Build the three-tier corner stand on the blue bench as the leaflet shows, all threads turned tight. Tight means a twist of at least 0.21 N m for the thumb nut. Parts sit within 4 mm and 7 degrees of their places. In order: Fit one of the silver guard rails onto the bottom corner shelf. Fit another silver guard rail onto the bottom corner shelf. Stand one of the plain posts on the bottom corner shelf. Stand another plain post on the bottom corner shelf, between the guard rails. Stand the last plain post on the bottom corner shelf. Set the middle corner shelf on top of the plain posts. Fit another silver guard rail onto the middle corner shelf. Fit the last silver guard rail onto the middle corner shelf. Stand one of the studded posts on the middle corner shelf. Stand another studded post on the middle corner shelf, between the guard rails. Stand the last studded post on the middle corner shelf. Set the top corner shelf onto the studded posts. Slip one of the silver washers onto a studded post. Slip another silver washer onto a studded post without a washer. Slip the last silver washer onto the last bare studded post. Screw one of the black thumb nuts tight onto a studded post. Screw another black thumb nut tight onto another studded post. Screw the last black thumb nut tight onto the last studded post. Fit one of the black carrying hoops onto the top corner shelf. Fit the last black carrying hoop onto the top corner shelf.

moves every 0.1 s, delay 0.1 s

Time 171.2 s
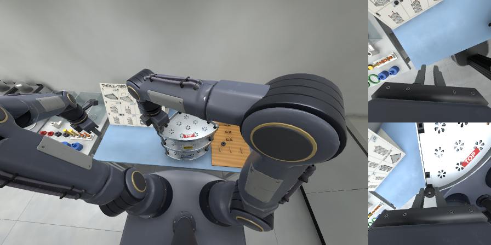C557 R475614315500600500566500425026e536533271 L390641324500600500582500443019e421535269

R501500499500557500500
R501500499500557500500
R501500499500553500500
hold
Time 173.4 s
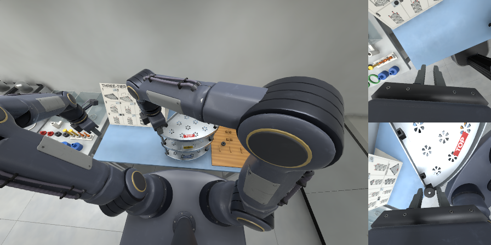C557 R475614315500600500558500419035e534532269 L391641324500600500582500443019e421535269

R501500499500442500500
R501499498500443500500
R501499499500442500500
R501499499500442500500
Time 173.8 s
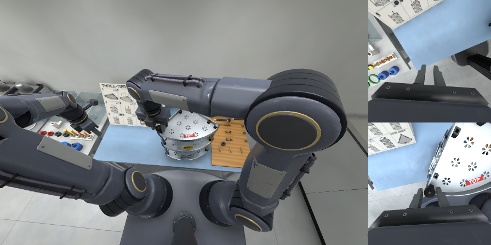C557 R475614315500600500599500489035e538533274 L391641324500600500582500443019e421535269

R501500499500443500500
R501500498500443500500
R501500499500443500500
R501499499500443500500
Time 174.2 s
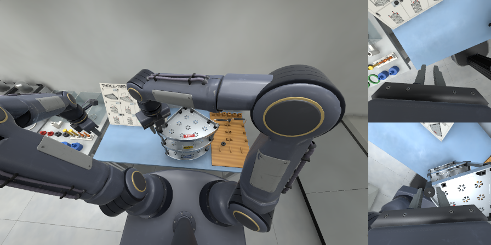C557 R475614315500600500574500567035e542534280 L390641324500600500582500443019e421535269

R501499499500443500500
R501499498500444500500
R501499499500442500500
R501500499500442500500
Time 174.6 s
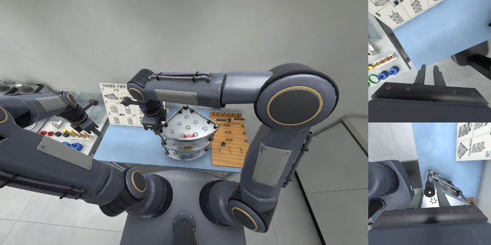C557 R475614315500600500501500600035e545536285 L390641324500600500582500443019e421535269

R501500499500442500500
R501500499500443500500
R501499499500442500500
R501499499500447500500
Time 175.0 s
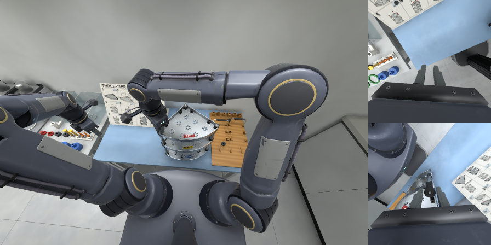C557 R475614315500600500425500567035e548539291 L390641324500600500582500443019e421535269

R501499498500461500500
R501499499500476500495
R501499499500490500500
R501500499500497500495
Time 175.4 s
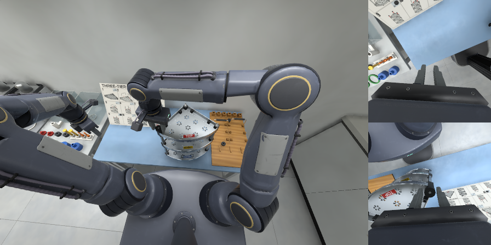C557 R475614315500600500403500523035e550542295 L390641324500600500582500443019e421535269

hold
R501500499500500501495
hold
R501499499500500500495
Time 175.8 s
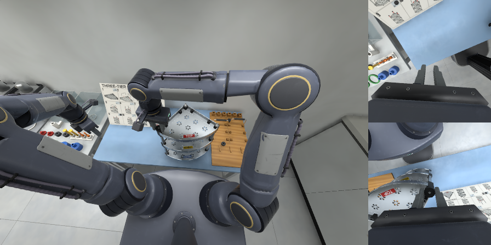C557 R475614315500600499402500522026e550542295 L390641324500600500582500443019e421535269

hold
R500500498501500500495
R501501498501500500504
R501502499500504500500
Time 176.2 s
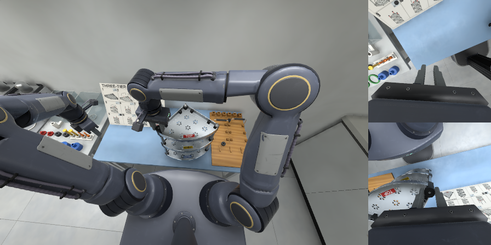C557 R475614315500600500402500522026e550542295 L390641324500600500582500443019e421535269

R501502500500524500500
R501502499500546500500
R501502499500557500500
R502502499500559500500
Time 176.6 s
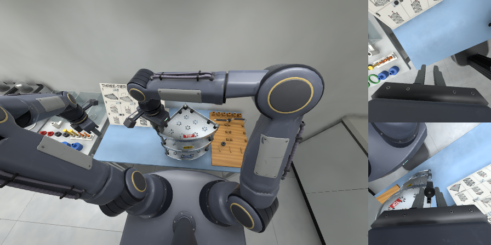C557 R475614315500600500421500561026e548540293 L390641324500600500582500443019e421535269

R502502499500559500500
R501502499500560500500
R501502499500559500500
R501502499500559500500
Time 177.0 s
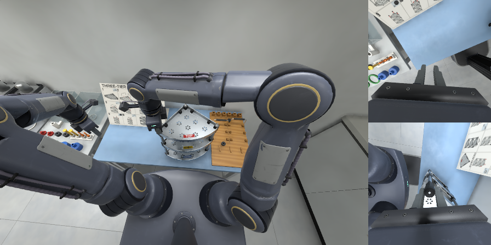C557 R475614315500600500494500600026e546537287 L390641324500600500582500443019e421535269

R502502498500560500500
R502502499500557500500
R502502499500537500500
R501502499
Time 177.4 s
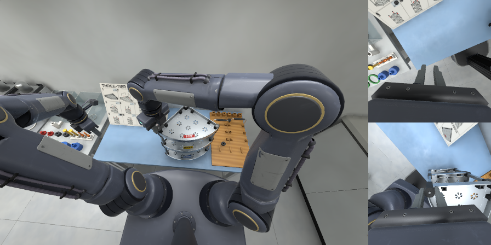C557 R475614315499600500568500574026e543535281 L390641324500600500582500443019e421535269

R501502499500503499500
hold
hold
R502502498500523500500
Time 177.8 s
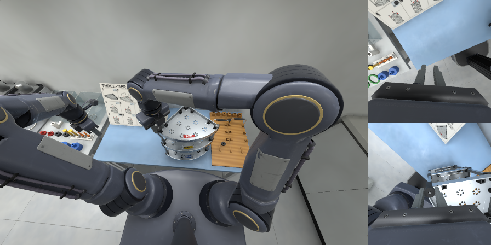C557 R475614315500600500572500570026e542535281 L390641324500600500582500443019e421535269

R502502498500545500500
R501502498500555499500
R501502499500555499500
R502502499500555500500
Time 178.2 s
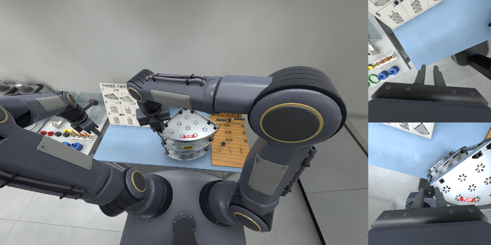C557 R475614315500600500599500516026e540534277 L390641324500600500582500443019e421535269

R502502499500555500500
R502502498500555500500
R501502498500555500500
R501502498500556500500
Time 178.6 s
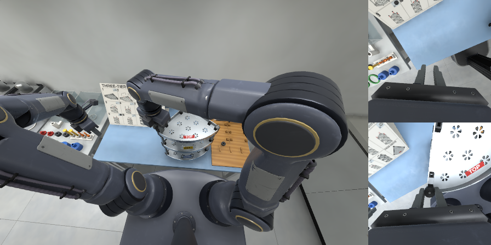C557 R475614315500600501581500442026e537533272 L390641324500600500582500443019e421535269

R501502499499552500500
R501502499499533500500
R502502498500515500500
R502502498
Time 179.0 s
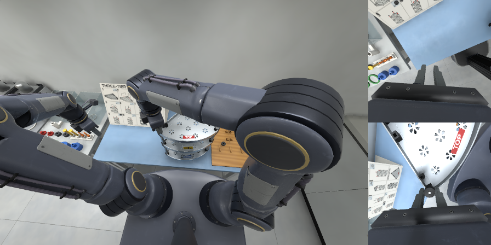C557 R475614315500600500537500407026e534532268 L391641324500600500582500443019e421535269

hold
R501502499500502500511
hold
hold
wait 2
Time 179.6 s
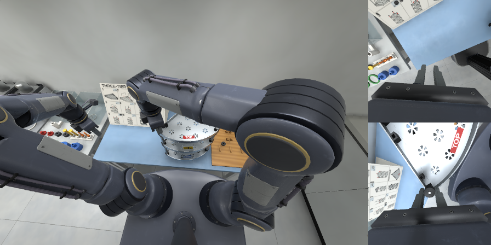C557 R475614315500600500536500407027e534532268 L391641324500600500582500443019e421535269

R501500499500501500500
R501497498
R502483499
R504469499500497500500
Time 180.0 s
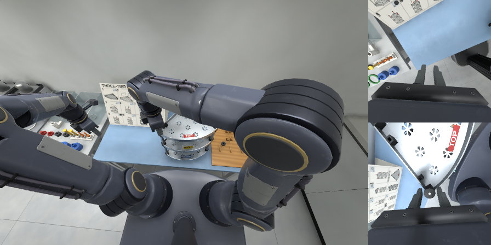C557 R475615315500600500535500406037e533532268 L391641324500600500582500443019e421535269

R516466501500487500500
R529473504500476500500
R540483506500468500500
R544492506500464500500
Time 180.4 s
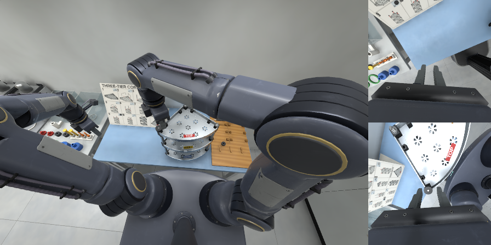C557 R481603316500600500551500414037e541531267 L391641324500600500582500443019e421535269

R545497506500462500500
R545499507500461499500
R545501507500461499500
R544501506500462500500
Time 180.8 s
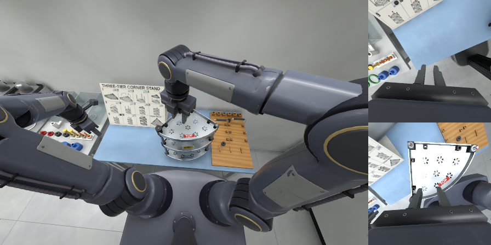C557 R499601319500600500588500453037e556529265 L390641324500600500582500443019e421535269

R546501506500462500500
R544501506500463499500
R545502507500462499500
R544502506500462500500
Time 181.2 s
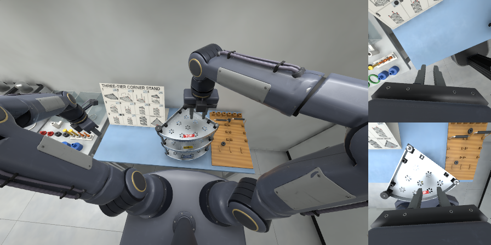C557 R518602322500600500600500506037e567530262 L390641324500600500582500443019e421535269

R544501506500462500500
R545501506500462499500
R545501507500461499500
R544502507500462500500
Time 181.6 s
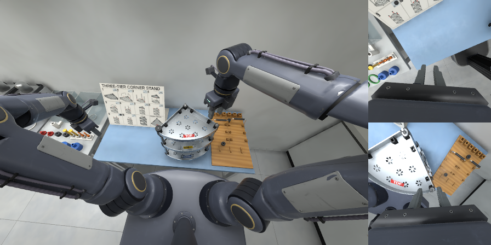C557 R536603325500600500582500558037e575531258 L390641324500600500582500443019e421535269

R544503506500462500500
R545505506501461500500
R543515506501463499500
R541528506500465499500
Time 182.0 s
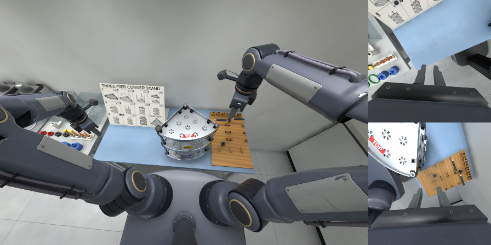C557 R555604328499600500539500592037e579532255 L390641324500600500582500443019e420535269

R529544504500474500500
R518556502500485500500
R507562500501493500500
R502562499
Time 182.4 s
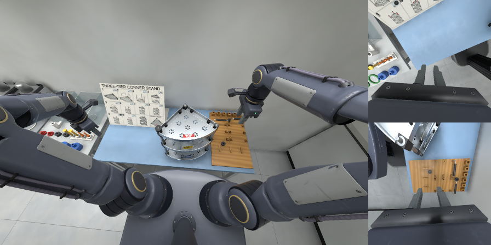C557 R567621331499600499502501600037e579532260 L390641324500600500582500443019e420535269

R500563499
R499563499
R499562499e490514547
R500562498
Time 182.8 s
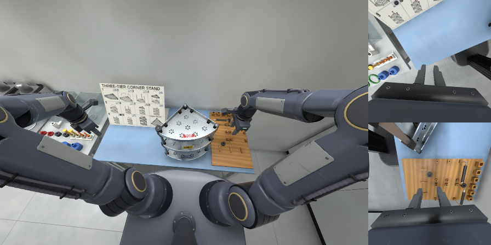C557 R568648331499600500499500600037e577535275 L390641324500600500582500443019e420535269

R500560499
R500557499
R500546499
R500533499
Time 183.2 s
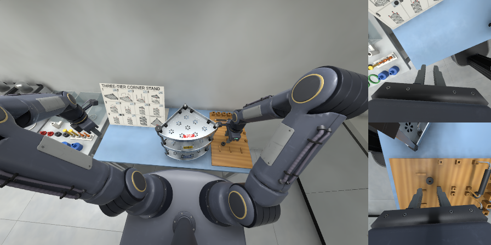C557 R568674330500600500500500600037e574545296 L390641324500600500582500443019e420535269

R500516499
R500505499
hold
hold
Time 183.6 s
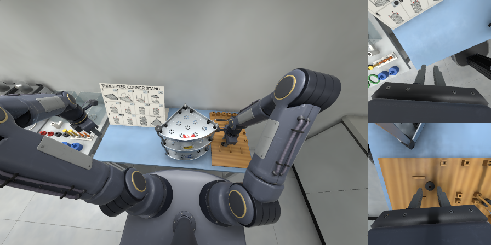C557 R568683330499600500500500600037e573551303 L390641324500600500582500443019e421535269

hold
hold
R500500500
hold
hold
R500499499
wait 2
R500512500
R499524500
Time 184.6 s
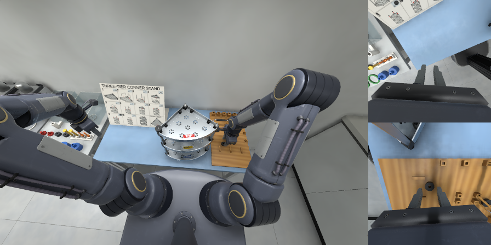C557 R568683331500600500500500600037e573551303 L390641324500600500582500443019e421535269

R500523499
R500514499500500500463
R500505499
hold
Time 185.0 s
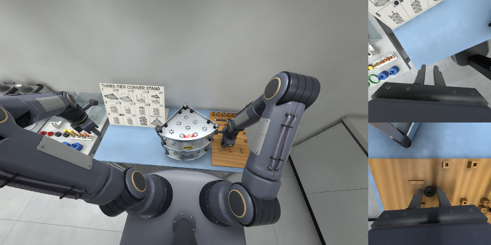C557 R567692331500600500500500600037e572557310 L390641324500600500582500443019e420535269

hold
R501500499
hold
R501497499
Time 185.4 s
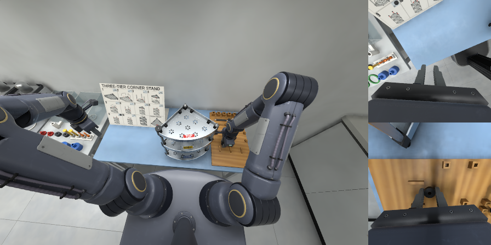C557 R567692331500600500500500600028e572558310 L390641324500600500582500443019e421535269

R500481499
R500463499
R500447499
R500439499
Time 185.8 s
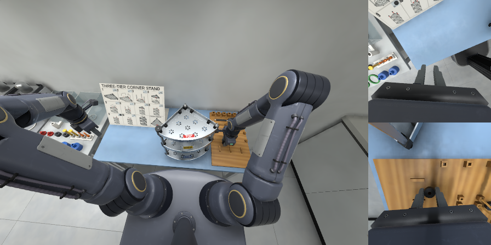C557 R567684331500600500500500600028e573552304 L390641324500600500582500443019e420535269

R499437500499499500500
R496436500499497500500e502473451
R491437502500493500500
R484438504500488500500
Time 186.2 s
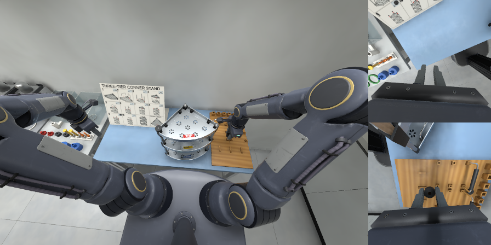C557 R567658331500600500498500600028e575538283 L390641324500600500582500443019e420535269

R476441507499482500500
R469445509499476500500
R461451511500471500500
R456456512500467500500
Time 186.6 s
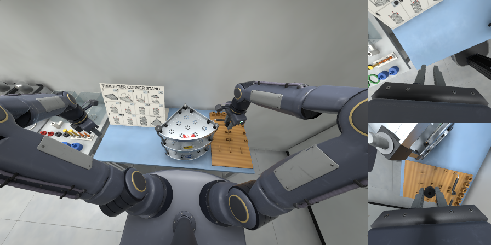C557 R557634334500600500473500596028e576533270 L390641324500600500582500443019e420535269

R451461513500464500500
R449467514500463500500
R447468514500461500500
R450470514500462500500
